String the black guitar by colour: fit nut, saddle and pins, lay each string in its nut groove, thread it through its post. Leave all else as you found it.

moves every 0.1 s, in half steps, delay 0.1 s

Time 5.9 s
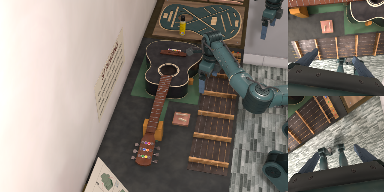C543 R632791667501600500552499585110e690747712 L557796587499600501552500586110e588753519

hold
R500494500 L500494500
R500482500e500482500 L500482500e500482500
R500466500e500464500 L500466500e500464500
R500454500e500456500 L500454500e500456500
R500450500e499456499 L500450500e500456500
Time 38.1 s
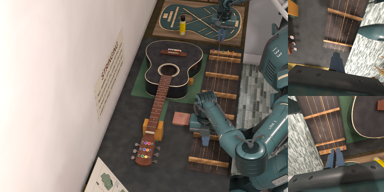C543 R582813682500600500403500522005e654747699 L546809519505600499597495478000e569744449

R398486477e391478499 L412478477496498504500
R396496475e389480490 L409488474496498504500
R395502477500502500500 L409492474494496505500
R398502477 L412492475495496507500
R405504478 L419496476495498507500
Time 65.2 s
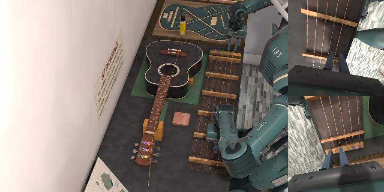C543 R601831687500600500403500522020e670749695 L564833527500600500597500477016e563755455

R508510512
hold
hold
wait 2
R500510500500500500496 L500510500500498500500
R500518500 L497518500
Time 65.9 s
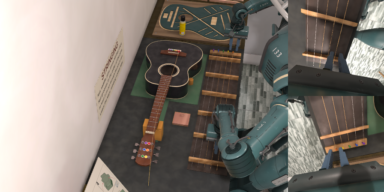C543 R603833690500600500403500522020e672749694 L564833527500600500597500477016e563754455

R500522500 L497520500
R500520500 L500518500500500500496
R500514500 L500514500
R500508500 L500508500
hold
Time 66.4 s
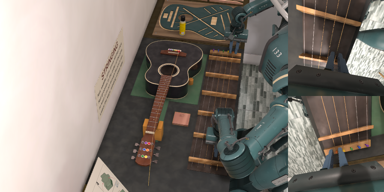C543 R603838690500600500403500522016e669749695 L564838527500600500598500478012e562757456

hold
R500500500500500500484 L500500500500500500488
hold
hold
hold
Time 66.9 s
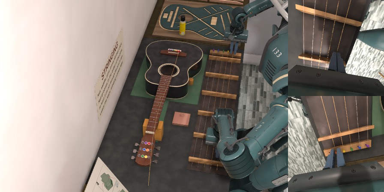C543 R603839690500600500403500522006e669749695 L564838527500600500598500478000e562757456

hold
hold
R500488500 L500488500
R499476499 L500476500
R492466497 L493466498
R480460496 L485460495
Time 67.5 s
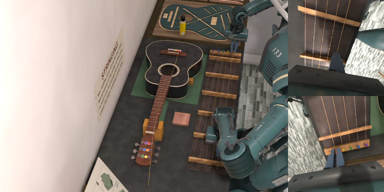C543 R603836689500600500403500522005e670749694 L564836527500600500598500478000e563756456

R462452491 L468450489e512466484
R444446486 L453442484
R432442481 L441436480
R423438481 L436432480
R419438479 L430432477
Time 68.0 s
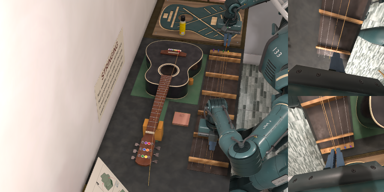C543 R591823686500600500403500523005e662748697 L554821524500600500598500478000e567748451

R416444479 L426436475
R409458477 L423450475499498501500
R405472476e398474501 L421464472496498501500e497496503
R401486474e397472494 L418478472494498500500e482484516
R399494475e395476485 L418488472493496501500
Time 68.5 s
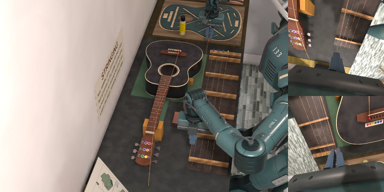C543 R567810680501600500403501523005e638743700 L533805517499600499598500479000e568743450

R399504475e399486478 L416490473494496503500
R399504475 L418492472494496503500
R408502476 L425494474494496503500
R422506479 L434500478494496503500
R444518486 L453512486
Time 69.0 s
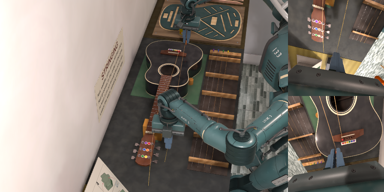C543 R540810674501600500403501523005e610740693 L511803509499600494598500483000e562741456

R465528491 L471522492
R483528496 L487528495
R496526501 L497526500
R501516501 L500516500
hold
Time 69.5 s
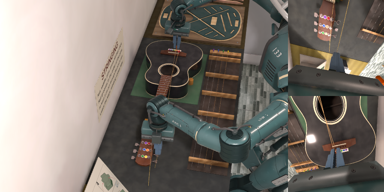C543 R531816671500600500403500523005e601742689 L504808507499600492599500484000e559743459

R500500500500502500500 L500500500
hold
hold
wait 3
R501502499
R501504499
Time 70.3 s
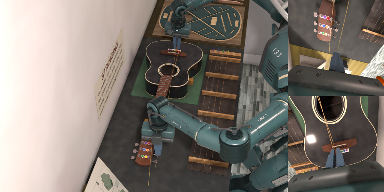C543 R531817671500600500403500523005e601743689 L504809507498600492599500484000e559743459

R500508500
R499512501
R500512500
R500512500
R500512500
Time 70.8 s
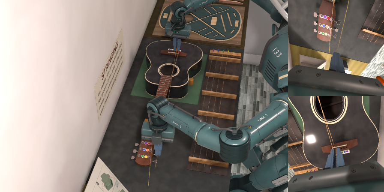C543 R531819671500600500403500523005e601744689 L504809507498600492599500484000e559743459

R500512500
R500516500
R500518500
R500518500
R500516500
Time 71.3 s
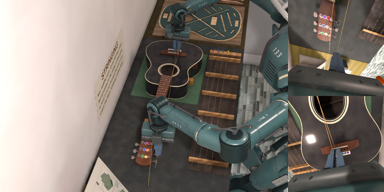C543 R531821671500600500403500523005e601745688 L504809507498600492599500484000e559743459

hold
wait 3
L497500503
hold
hold
hold
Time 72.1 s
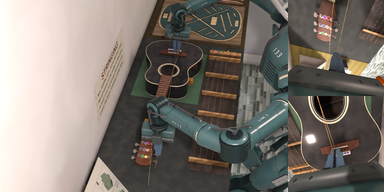C543 R531821671500600501403500524005e601745688 L504809507498600492599500484000e559743459

R500510500
R500502500499500501510
R500502500499500501508
hold
R501502499 L500500500
R500500500
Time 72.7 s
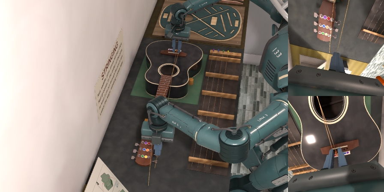C543 R531821671500600500403500523013e601745689 L504809507498600492599500484000e559743459

R500488500
R500476500
R497478500
R493490501
R489498502
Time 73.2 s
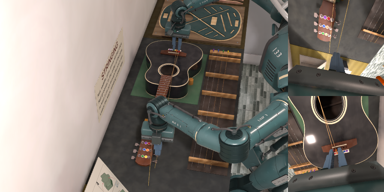C543 R531818671500600500403500524013e601743689 L504809507498600492599500484000e559743459

R487502504
R491508502
R497514500 L499500499
R500516500
R499518501 L500500497
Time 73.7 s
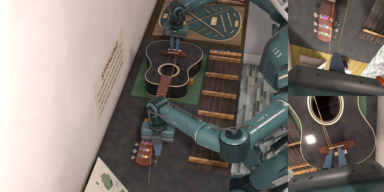C543 R529819672500600500403500523013e599744688 L504809507498600492599500484000e558743459

R500518500
R501524499
R503530500 L499500499
R504536502
R503542503
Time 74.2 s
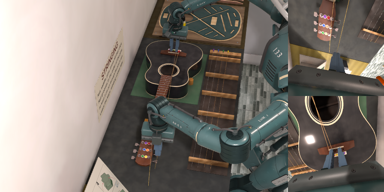C543 R528820672499600500403499524014e599745687 L504809507498600492599500484000e559743459

R501540501
R501542501
hold
hold
hold
hold
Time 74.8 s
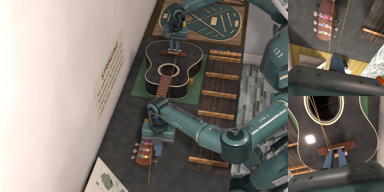C543 R529821672500600500403500524014e598746687 L504808506498600493599501484000e559743459

R501528501
R501512499
R499482490e504482502
R496452471497498503500
R490450436493498504500
R486476404489498502500
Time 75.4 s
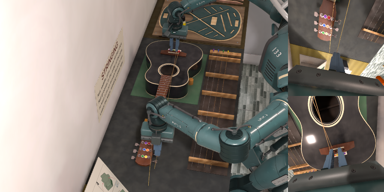C543 R528819670500600500403501523013e598743687 L504809507499600492599500484000e559743459

R484496390486498502500
R486498386486498502500
R487498388486498502500
R486500386487498504500
R484500387487498504500
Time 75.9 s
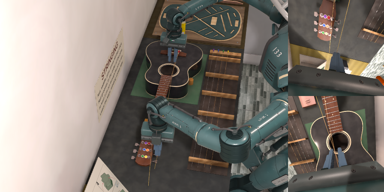C543 R525813644498599489402500521013e590743681 L504808507498600492599500484000e559743459

R484498387486498502500e460502458
R484498387486498502500
R486500389487498504500
R486500389487498504500
R483498389487496504500
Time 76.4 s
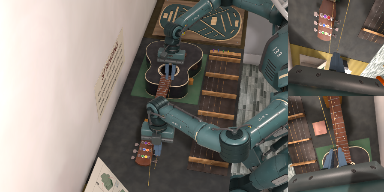C543 R520813610496597476402500519013e580744669 L504809507498600492599500484000e559742459

R486498389486496502500
R486500389486498502500
R485498397487498504500
R487498409490498504500
R492500434491500502500
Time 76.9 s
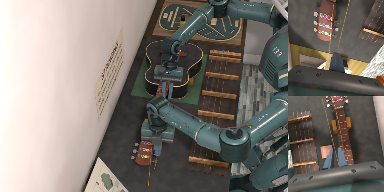C543 R516813580494593464401500517013e570748653 L504809507498600492599500484000e559742459

R495500462
R498500483
hold
hold
R499500501
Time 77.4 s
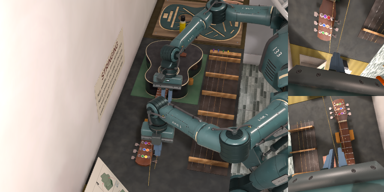C543 R514813569493592460401500517013e568750646 L504809507498600492599500484000e559742459

hold
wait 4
L501500499
hold
hold
hold
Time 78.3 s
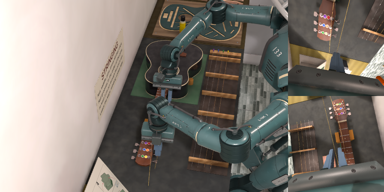C543 R514813570493591460401500517013e568750646 L504809507498600492599500484000e559742459

R503510500
R504520499
R503518500
R500508500
hold
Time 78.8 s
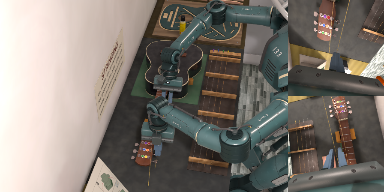C543 R515816570493591460401500517013e568751646 L504809507498600492599500484000e559742459

hold
R500500500500500500487
hold
hold
hold
hold
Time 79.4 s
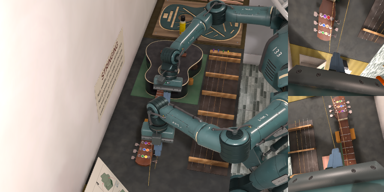C543 R515816570493591460401500517000e568751646 L504809507498600492599500484000e559742459

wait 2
R498500504504498499500 L498502504
R497500511510496499500 L498502513503500500500
R493500520520494498500 L498502521507498499500
R493500528530492497500 L497504530510498496500
R490500533533492497500 L497506535511498498500
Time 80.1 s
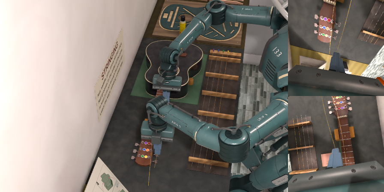C543 R514816571494594465401500515000e567750644 L504809508499600494599500484000e558743460

R490500536533492497500 L495506539513498499500
R487498542531492496500 L494504544514498498500
R485496549527492497500 L495506551516496497500
R480498564516496499500 L493508566523496495500e483508520
R473498581 L491508579529494496500e482508525
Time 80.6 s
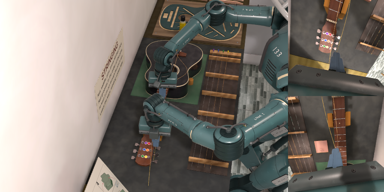C543 R511815583500600496400500506000e565744635 L502811521502600507599499487000e555745464

R472496588 L489510583529494496500
R473496584 L489512580527494494500
R477496575 L491510570526496496500
R481500563 L493510558521496497500
R489506542 L495514539513498499500
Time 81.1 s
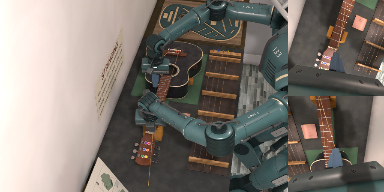C543 R504815605500600498400500506000e567745644 L500813542505595532600498491000e550750471

R496510522 L500518521
R498508504 L501518504
R499502493 L499512493
R499500487 L498508489
R501500489 L499506487
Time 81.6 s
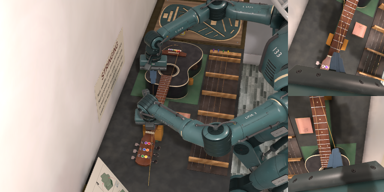C543 R502816610500600498400500506000e568746646 L499817547505593538600498492000e549753473

hold
R500500497
L500500500
hold
hold
hold
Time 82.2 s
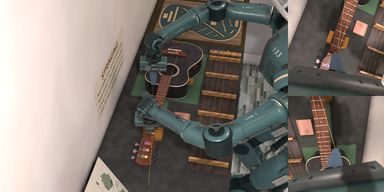C543 R502816608500600498400500506000e567746645 L499818545505593538600498492000e550753473

hold
R499500499 L499500499
R499500496 L497502497
R500502494 L499502496
R500500494 L500502494
R500500494 L500502494
R500500494 L500502494
